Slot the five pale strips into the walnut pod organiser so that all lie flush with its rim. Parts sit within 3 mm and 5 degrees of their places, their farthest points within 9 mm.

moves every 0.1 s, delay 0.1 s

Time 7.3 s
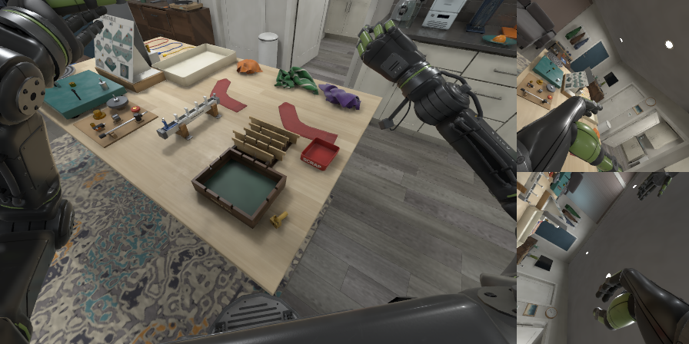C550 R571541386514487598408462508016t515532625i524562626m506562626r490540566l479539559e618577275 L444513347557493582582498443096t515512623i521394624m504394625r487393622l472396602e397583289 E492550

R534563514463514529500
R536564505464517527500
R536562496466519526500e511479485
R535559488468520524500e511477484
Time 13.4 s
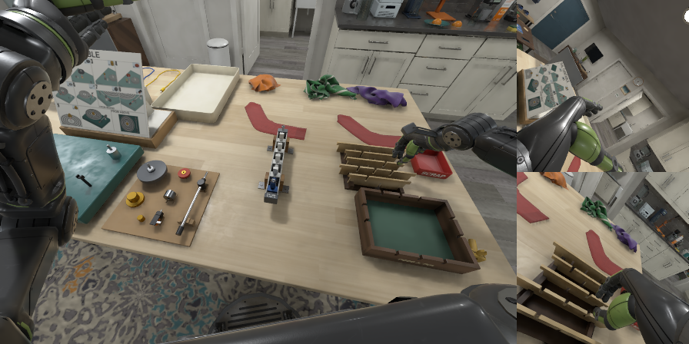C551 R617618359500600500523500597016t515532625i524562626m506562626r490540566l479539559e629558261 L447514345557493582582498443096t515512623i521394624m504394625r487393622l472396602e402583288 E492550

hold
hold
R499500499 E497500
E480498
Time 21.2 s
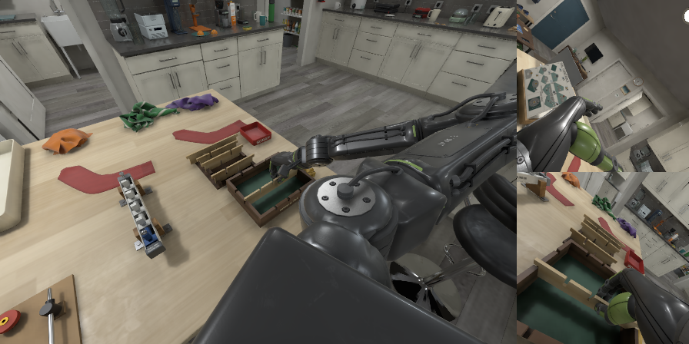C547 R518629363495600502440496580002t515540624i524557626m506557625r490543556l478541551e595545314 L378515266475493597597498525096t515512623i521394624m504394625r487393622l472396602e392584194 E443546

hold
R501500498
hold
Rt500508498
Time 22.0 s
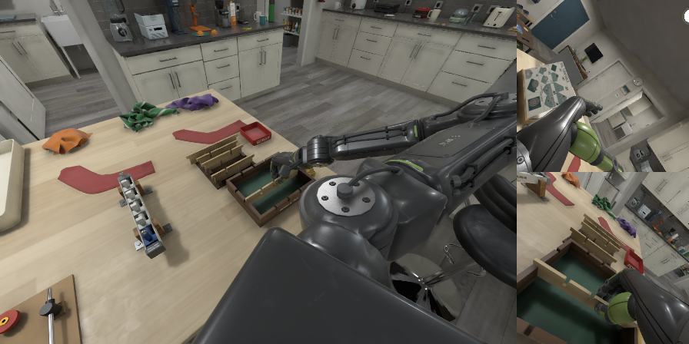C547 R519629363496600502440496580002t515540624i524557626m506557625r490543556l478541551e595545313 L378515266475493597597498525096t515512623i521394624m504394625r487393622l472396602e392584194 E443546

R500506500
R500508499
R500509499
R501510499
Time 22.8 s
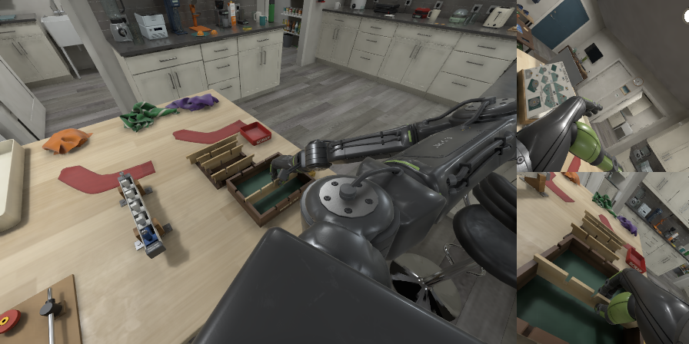C547 R518633363496600502440496580002t515540625i524556626m506557625r490543556l478541551e595548315 L378515266475493597597498525096t515512623i521394624m504394625r487393622l472396602e392584194 E443546

hold
R501500498
R501497498501500500500
R500496499t502509497
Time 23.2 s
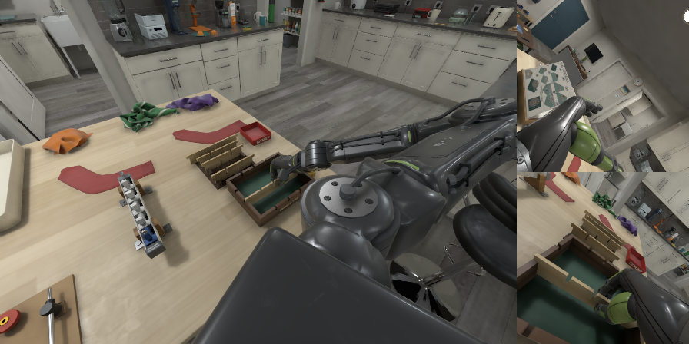C547 R519633363496600502440496580002t515540625i524556626m506557625r490543556l478541551e595548315 L378515266475493597597498525096t515512623i521394624m504394625r487393622l472396602e392584194 E443546

R499496500
R500498499501500500500
hold
R500501499
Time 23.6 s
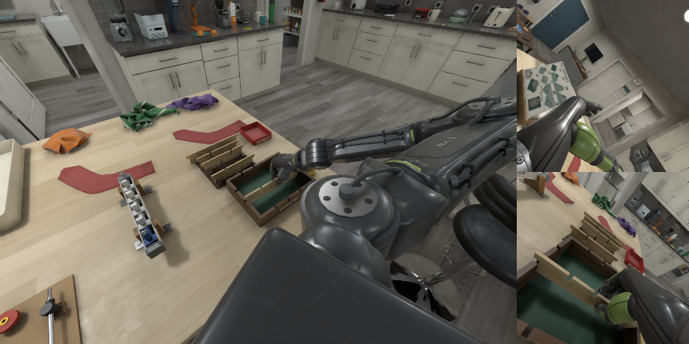C547 R519631363496600503440495580002t515540625i524556626m506557625r490543556l478541551e595547314 L378515266475493597597498525096t515512623i521394624m504394625r487393622l472396602e392584194 E443546

hold
hold
R500501498501500498500
R500503498503500496500
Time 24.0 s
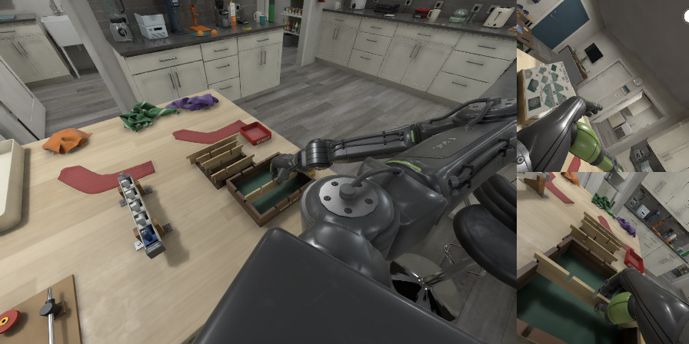C547 R519631363496600503440495580002t516540625i524556626m506557625r490543556l478541551e595547314 L378515266475493597597498525096t515512623i521394624m504394625r487393622l472396602e392584194 E443546

R499505499
R500507499
R500508499
R500509499
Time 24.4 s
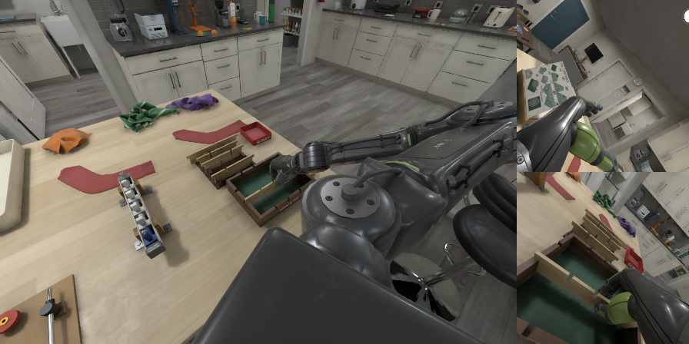C547 R518633363499600506440495580002t515540625i524556626m506557625r490543556l478541551e595549315 L378515266475493597597498525096t515512623i521394624m504394625r487393622l472396602e392584194 E443546

R501510499t500508497
R500508499
R500506499
hold
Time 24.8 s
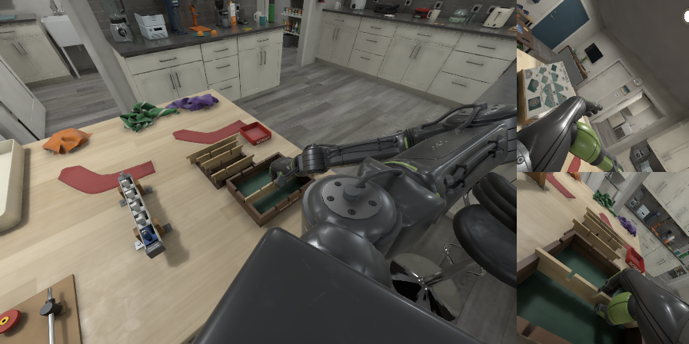C547 R518635363499600506440495580002t515539624i524556626m506557625r490543556l478541551e594551316 L378515266475493597597498525096t515512623i521394624m504394625r487393622l472396602e392584194 E443546

hold
R501500498t501509497
R501497498
R500496499501501500500
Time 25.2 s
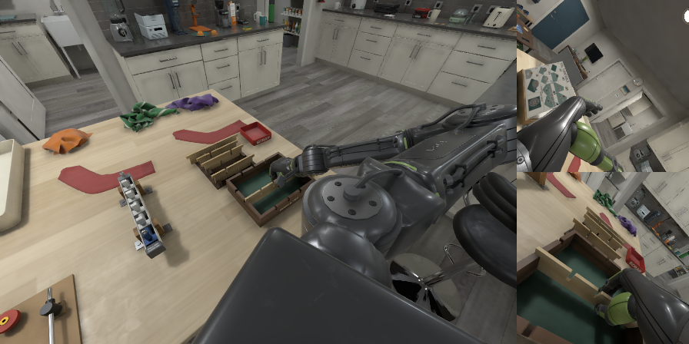C547 R519635363499600506440495580002t515539624i524556626m506557625r490543556l478541551e594551316 L378515266475493597597498525096t515512623i521394624m504394625r487393622l472396602e392584194 E443546

R500496499
hold
hold
hold
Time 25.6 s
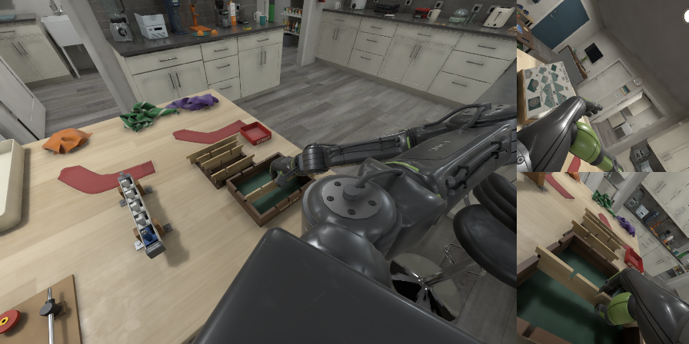C547 R519634363499600507441494580002t515539624i524556626m506557625r490543556l478541551e595550315 L378515266475493597597498525096t515512623i521394624m504394625r487393622l472396602e392584194 E443546

R500501499502500498500
R500502499504500496500e501507499
R500505499
R500507499
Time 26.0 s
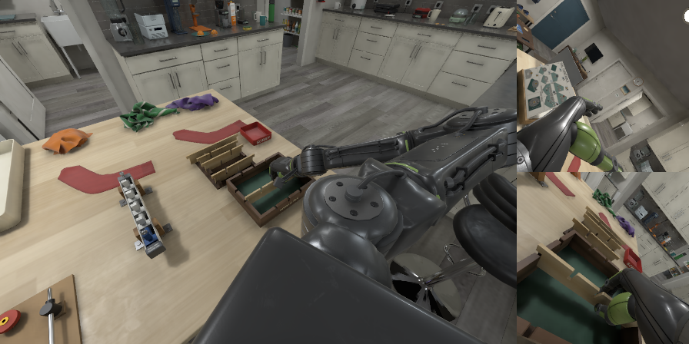C547 R519634363503599510441494580002t515539624i524556626m506557625r490543556l478541551e595552315 L378515266475493597597498525096t515512623i521394624m504394625r487393622l472396602e392584194 E443546

R500508499
R500508499
R501510498
R500509499
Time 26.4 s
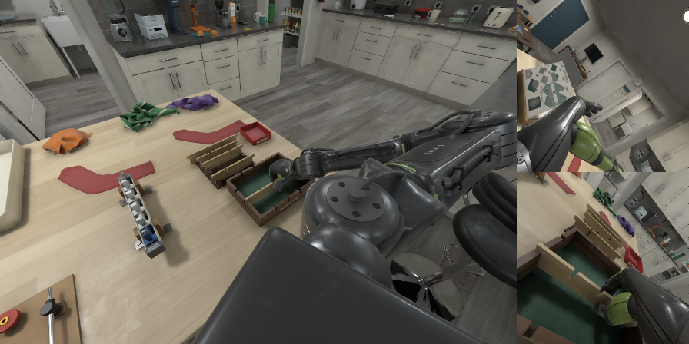C547 R518637364503599510441493580002t515540624i524556626m506557625r490543556l478541551e594554316 L378515266475493597597498525096t515512623i521394624m504394625r487393622l472396602e392584194 E443546

hold
R501508498
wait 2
R501502498499501500500
R502497498499501499500
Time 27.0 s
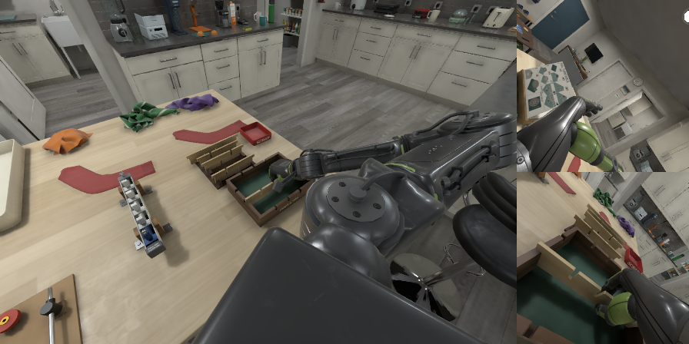C547 R518637364503599511440493580002t515539624i523556625m506556625r490543555l478541550e594554316 L378515266475493597597498525096t515512623i521394624m504394625r487393622l472396602e392584195 E443546

R500496499
R499496500
hold
R500499499
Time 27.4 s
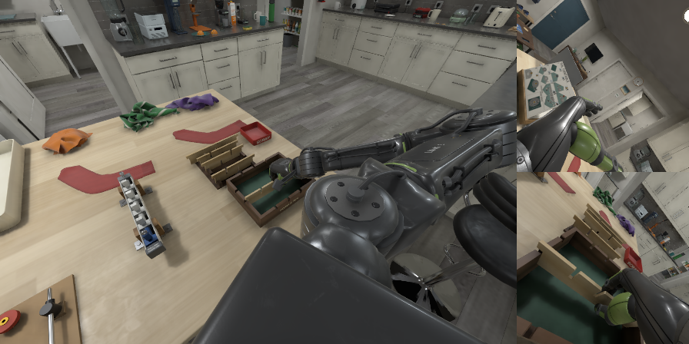C547 R519635363504599510441494581002t515539624i524556626m506557625r490543556l478541551e595553315 L378515266475493597597498525096t515512623i521394624m504394625r487393622l472396602e392584194 E443546

hold
hold
R500501499502500498500
R500502499503500497500
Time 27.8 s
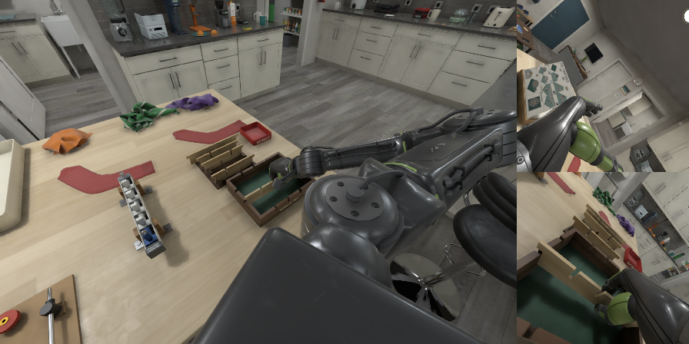C547 R519635363504599510441494581002t515539624i524556626m506557625r490543556l478541551e594553316 L378515266475493597597498525096t515512623i521394624m504394625r487393622l472396602e392584194 E443546

R500504499502500498500
R501507499
R501509499
R501509499
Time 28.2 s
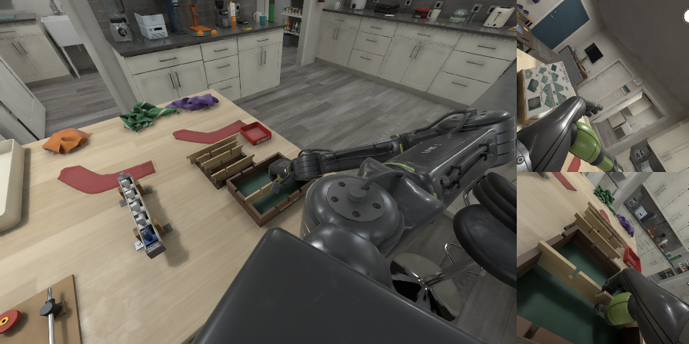C547 R519637363507599513441494580002t515539624i524556626m506557625r490543556l478541551e594554317 L378515266475493597597498525096t515512623i521394624m504394625r487393622l472396602e392584194 E443546

R501509498
R501511498
hold
R502511498
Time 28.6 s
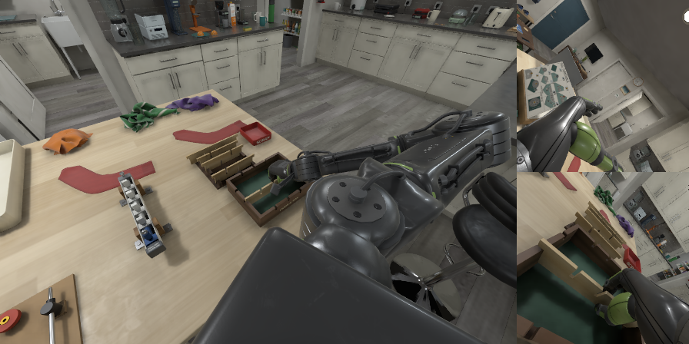C547 R518637364507599514440492580002t515539624i523556625m506556625r490543555l478541550e593555318 L378515266475493597597498525096t515512623i521394624m504394625r487393622l472396602e392584195 E443546

hold
hold
hold
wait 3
R502504499498501499500
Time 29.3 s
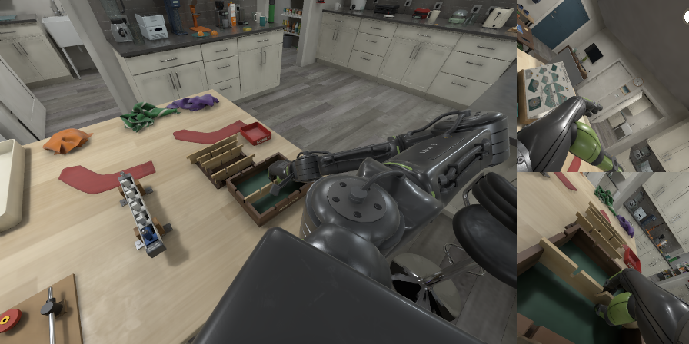C547 R518637364507599515440493580002t515539624i523556625m506556625r490543555l478541550e593555318 L378515266475493597597498525096t515512623i521394624m504394625r487393622l472396602e392584195 E443546

R502498498
R501496499499500499500
R500495499499500499500
R499497499499500499500
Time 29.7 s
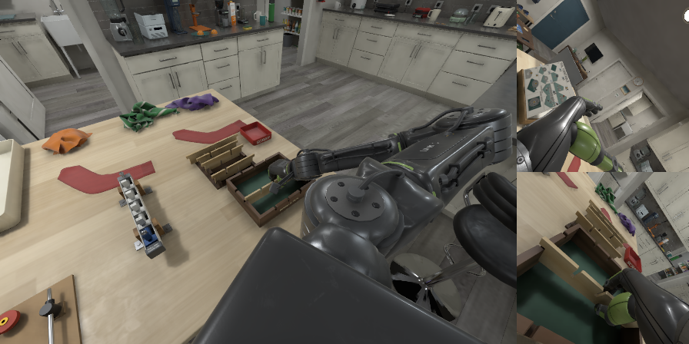C547 R519636363509599512441496580002t516539624i524556626m506556625r490543556l478541551e593554317 L378515266475493597597498525096t515512623i521394624m504394625r487393622l472396602e392584194 E443546

hold
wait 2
R500501499
R501503499
R501506499
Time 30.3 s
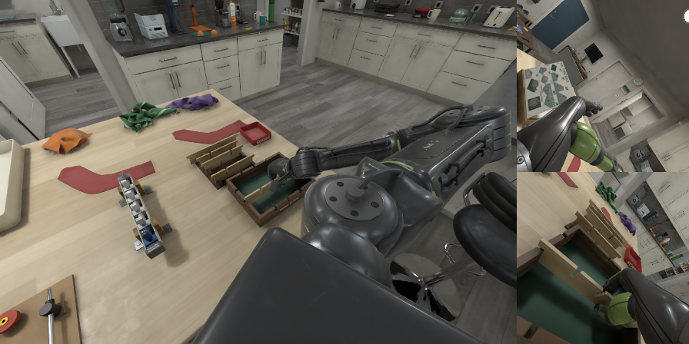C547 R519636363510599512441497580002t515539624i524556626m506556625r490543556l478541551e593553318 L378515266475493597597498525096t515512623i521394624m504394625r487393622l472396602e392584194 E443546

R500507499
R500508499
R500509499
R501511498
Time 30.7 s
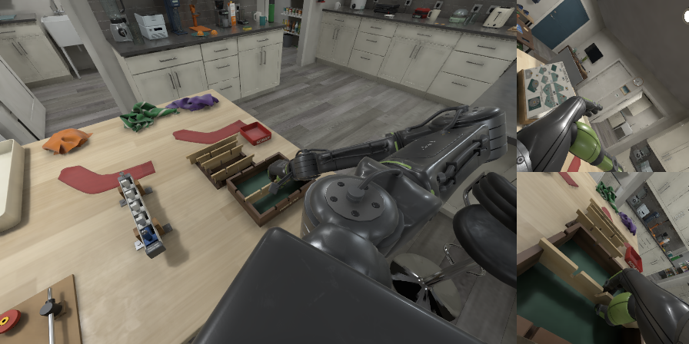C547 R519638364510599512441496580002t515539624i523555625m506556625r490543555l478541550e592554320 L378515266475493597597498525096t515512623i521394624m504394625r487393622l472396602e392584194 E443546

R501513498
hold
hold
hold
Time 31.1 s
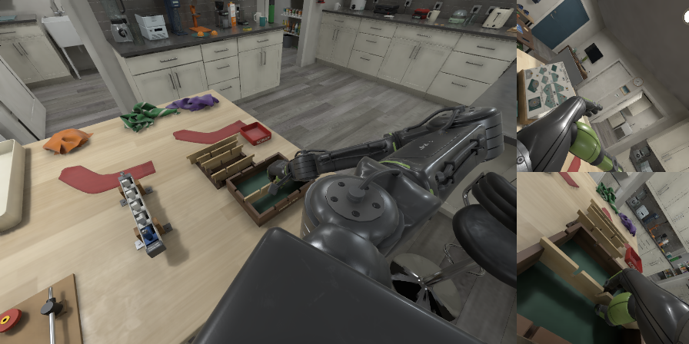C547 R518638364510599513440495580002t515539624i523555625m506556624r490543554l478541550e592554321 L378515266475492597597498525096t515512623i521394624m504394625r487393622l472396602e392584195 E443546

hold
hold
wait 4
R503505499498501500500
R502498499497501499500
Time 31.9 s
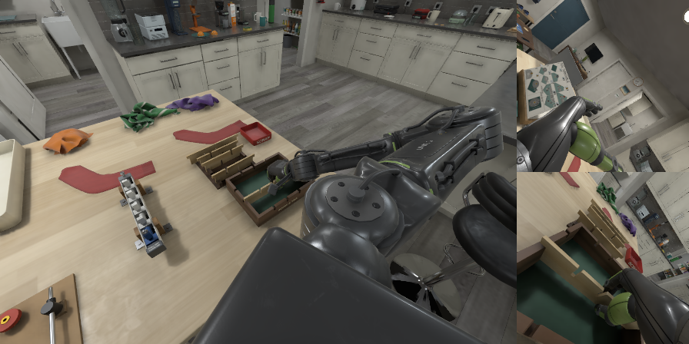C547 R518638364510599513440495580002t515539624i523555625m506556624r490543554l478541550e592554321 L378515266475492597597498525096t515512623i521394624m504394625r487393622l472396602e392584195 E443546

R501496500498500499500
R499496500499500499500
hold
hold
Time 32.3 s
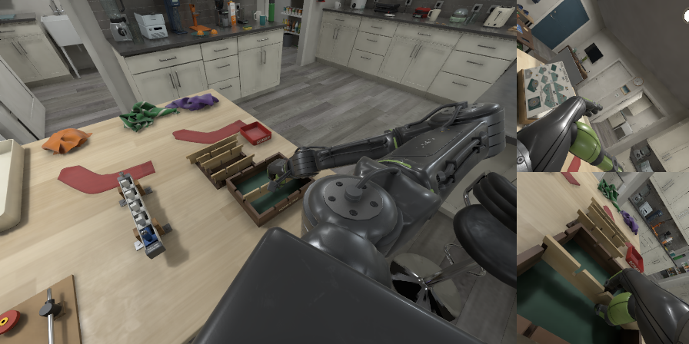C547 R518636363512599510441499580002t516539624i524556626m506556625r490543556l478541551e592552320 L378515266475493597597498525096t515512623i521394624m504394625r487393622l472396602e392584194 E443546

hold
hold
R500501499
R501502499501500499500
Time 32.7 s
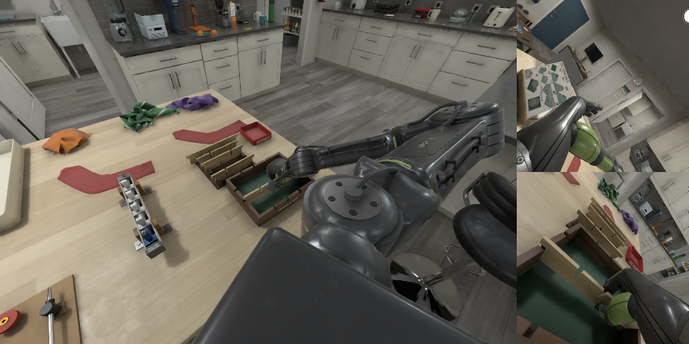C547 R518636363512599510441499580002t515539624i523556626m506556625r490543556l478541551e591552321 L378515266475493597597498525096t515512623i521394624m504394625r487393622l472396602e392584194 E443546

R501505499
R500507499
R500508499
R501509499
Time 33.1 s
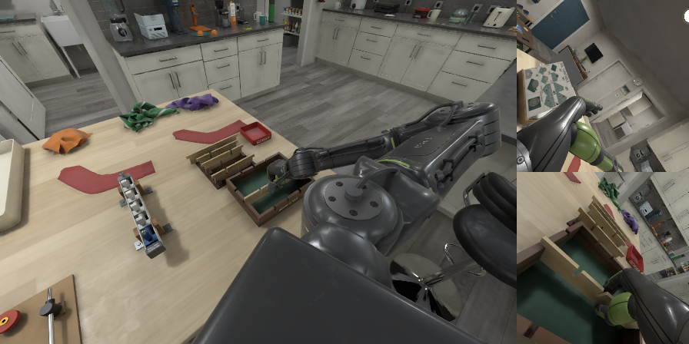C547 R518638364513599511441499580002t515539624i523556625m506556625r490543555l478541551e591553321 L378515266475493597597498525096t515512623i521394624m504394625r487393622l472396602e392584194 E443546

R501511498
R501513498e499505502
Re500505500
hold
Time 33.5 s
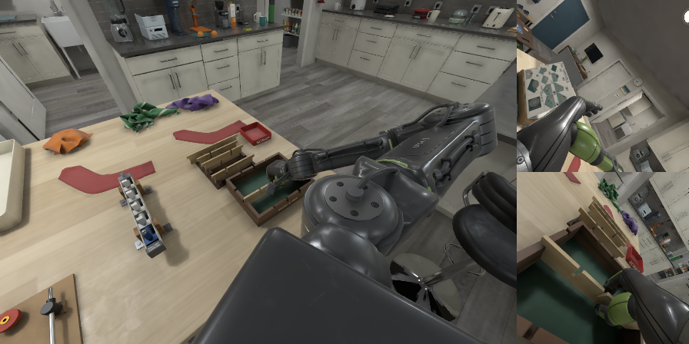C547 R518638365513598512440498580002t515539624i523555625m506555624r490543554l478541550e590554323 L378515266475493597597498525096t515512623i521394624m504394625r487393622l472396602e392584195 E443546

hold
hold
hold
hold
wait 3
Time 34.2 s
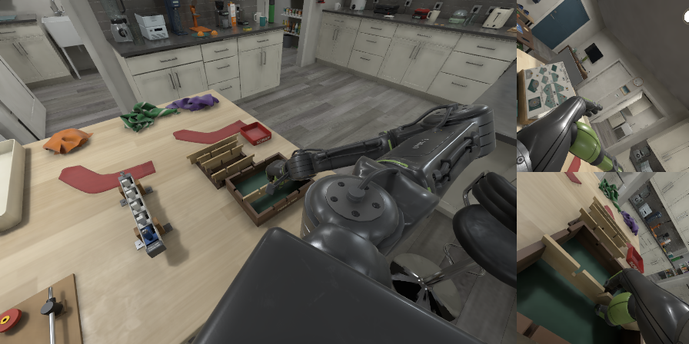C547 R518638364513598512440498580002t515539624i523555625m506555624r490543554l478541550e591554323 L378515266475493597597498525096t515512623i521394624m504394625r487393622l472396602e392584195 E443546

hold
hold
hold
hold
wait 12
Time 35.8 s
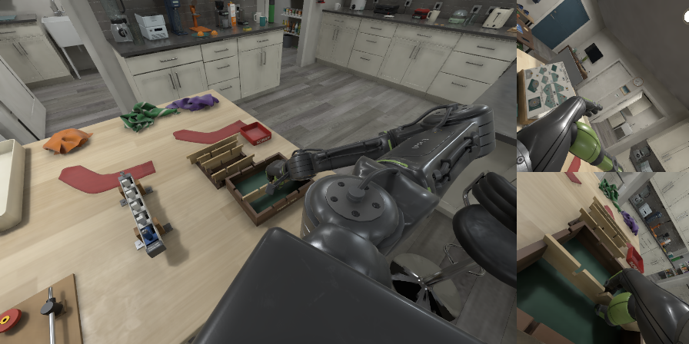C547 R518638364513598512440498580002t515539624i523555625m506555624r490543554l478541550e591554323 L378515266475493597597498525096t515512623i521394624m504394625r487393622l472396602e392584195 E443546

hold
hold
hold
hold
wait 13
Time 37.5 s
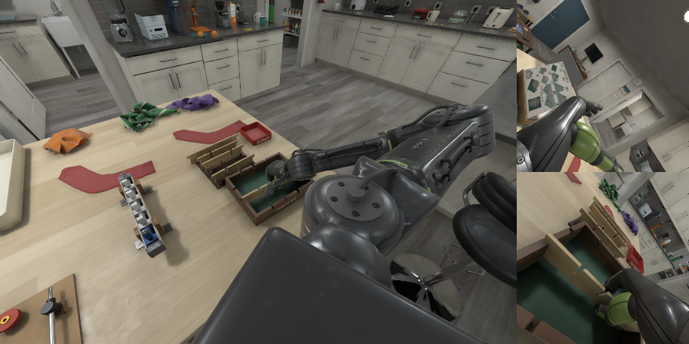C547 R518638364513598512440498580002t516539624i523555625m506555624r490543554l478541550e591554323 L378515266475493597597498525096t515512623i521394624m504394625r487393622l472396602e392584195 E443546

hold
hold
hold
hold
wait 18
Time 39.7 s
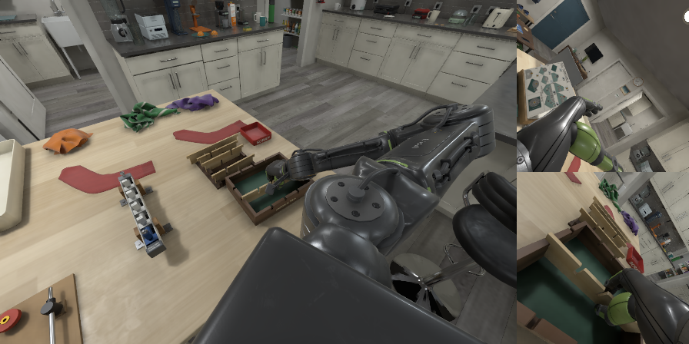C547 R518638364513598512440498580002t516539624i523555625m506555624r490543554l478541550e591554323 L378515266475493597597498525096t515512623i521394624m504394625r487393622l472396602e392584195 E443546

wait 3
R504506498499500500500
R504501498t500508497i499496498m500498499
R503501499t500503499i500498499m500499499r499500500
R502501499t500499500i500501500m500501500r500500499
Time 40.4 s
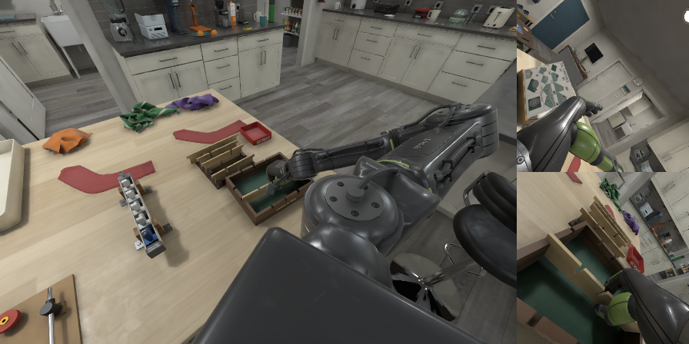C547 R518638363514598511440499580002t516539624i523556625m506555624r490543555l478541551e591554321 L378515266475493597597498525096t515512623i521394624m504394625r487393622l472396602e392584194 E443546

Rt500497500i500503500m500503500
Rt500495500i500505500m500505500
Rt499493500i500505500m500506500r500498504l501499503
Rt499495500m500504501r500498508
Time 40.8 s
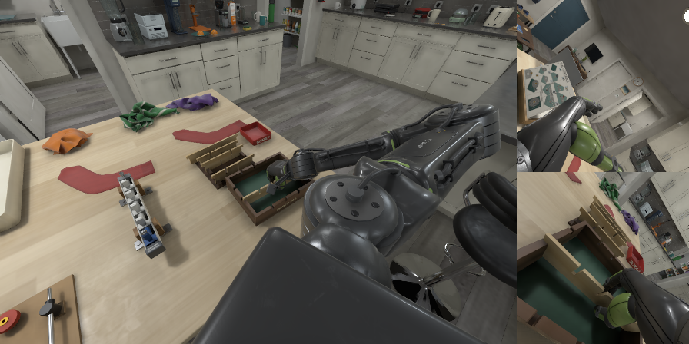C547 R518638363514598511440499580010t516535624i524560625m506559624r490543554l478541550e591554321 L378515266475493597597498525096t515512623i521394624m504394625r487393622l472396602e392584194 E443546

Rl501498506
Rr500499505l500499503
R500501498499500501500r500500504
R500500498498501502500r499500505l500500502
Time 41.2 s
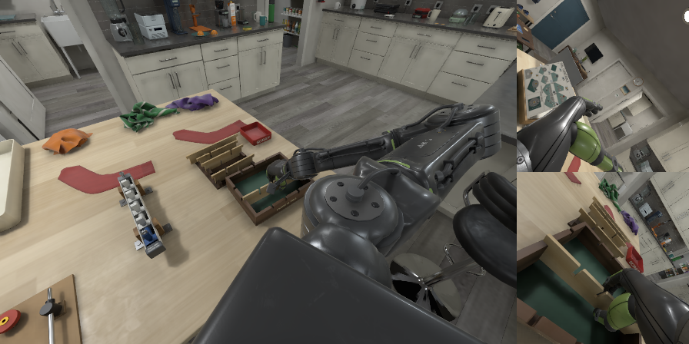C547 R518637363513598512440499580016t515531624i524562625m506562625r490541561l478539556e591554321 L378515266475493597597498525096t515512623i521394624m504394625r487393622l472396602e392584194 E443546

R501495498496502504500r499500506
R501490498494502506500t500501500r499500507
R500487498494502507500r500500503l501500502
R499487498494503507500r500500499
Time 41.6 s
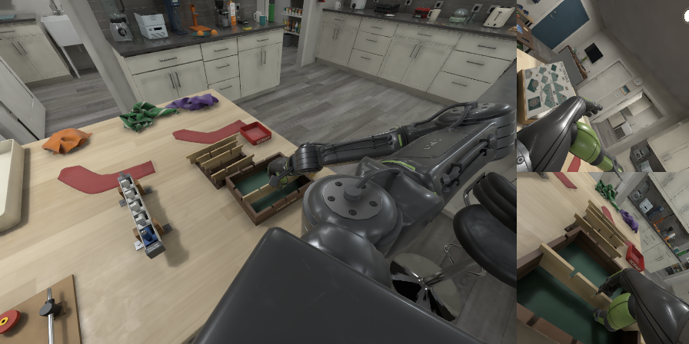C547 R518634362507600504442500582016t515531624i524562625m506562625r489540568l478539558e593552318 L378515266475493597597498525096t515512623i521394624m504394625r487393622l472396602e392584194 E443546

R499491498496502505500
R500496499498501503500l500500501
hold
hold
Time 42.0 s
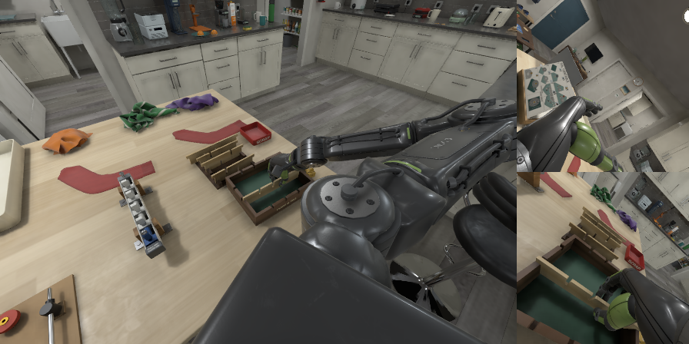C547 R518630362500600499444501583016t515532624i524562625m506562625r490540567l479539559e594549315 L378515266475493597597498525096t515512623i521394624m504394625r487393622l472396602e392584194 E443546

hold
hold
hold
hold
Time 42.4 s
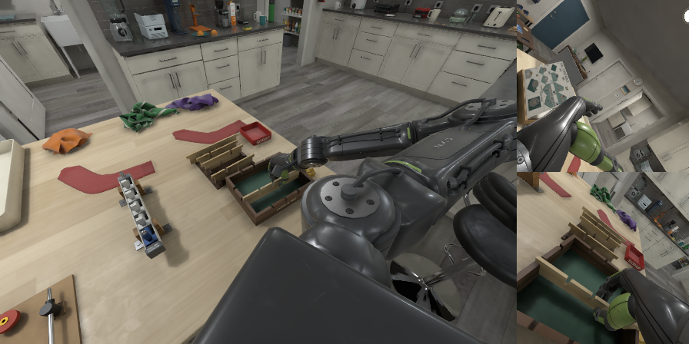C547 R518630362500600499444501583016t515532624i524562625m506562625r490540566l478539559e594549315 L378515266475493597597498525096t515512623i521394624m504394625r487393622l472396602e392584194 E443546

hold
Rt500505500i500495500m500495500
hold
Rt500505500i500494500m500495500
Rt500505500i500494500m500495500
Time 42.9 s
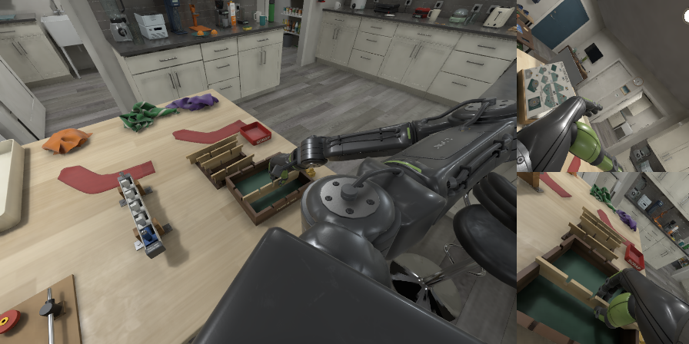C547 R518630362500600499444501583008t515536624i524558626m506558625r490540566l478539560e594549315 L378515266475493597597498525096t515512623i521394624m504394625r487393622l472396602e392584194 E443546

Rt500504500i500494500m500495500
Rt500500499i500497500m500494500
Rt500504499i499497499m500498499
Rt501510497i499496498m499498498r500500497l500500498
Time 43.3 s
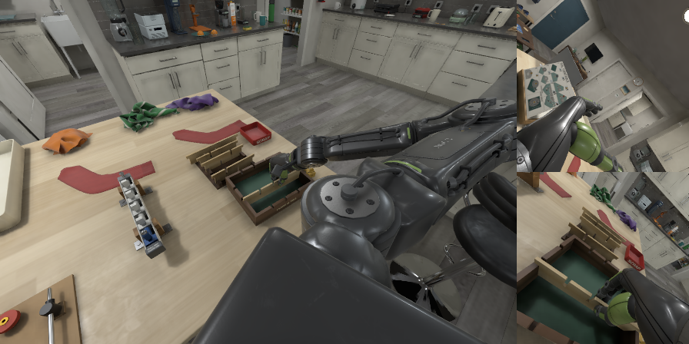C547 R518630362500600499444501583003t515536625i524554626m507554626r490540566l478539560e594549315 L378515266475493597597498525096t515512623i521394624m504394625r487393622l472396602e392584194 E443546

Rt501514496i499495498m499497497l501500497
R499499499
R499497500i498493498m500494498r500500497l501501497
R498497502501499501500m500494497
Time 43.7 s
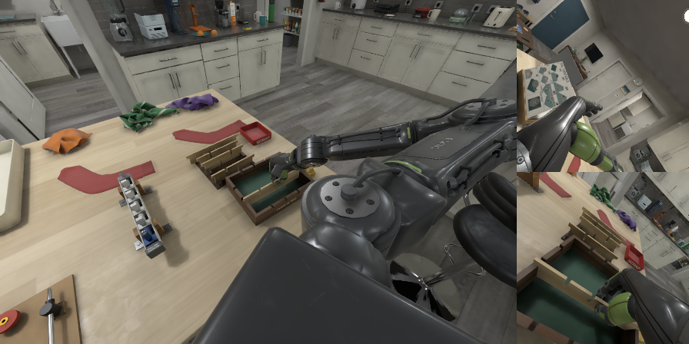C547 R518630362500600499444501583002t515538624i524555626m506555625r490540564l479539557e594549315 L378515266475493597597498525096t515512623i521394624m504394625r487393622l472396602e392584194 E443546

R497499502r500500497l500500498
R498500501r500500497l500500498
hold
Rr500501497l500501498
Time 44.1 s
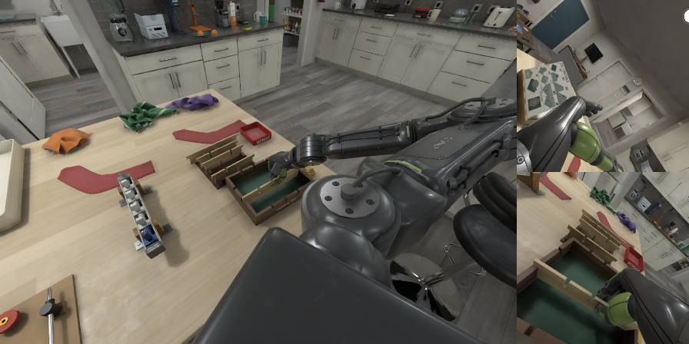C547 R517629363499600500444500583001t515538625i524554626m506555625r490540560l478540554e594548316 L378515266475493597597498525096t515512623i521394624m504394625r487393622l472396602e392584194 E443546

R500501499500499500500
hold
Rr500501498l500501498
hold
R500500499501501501500
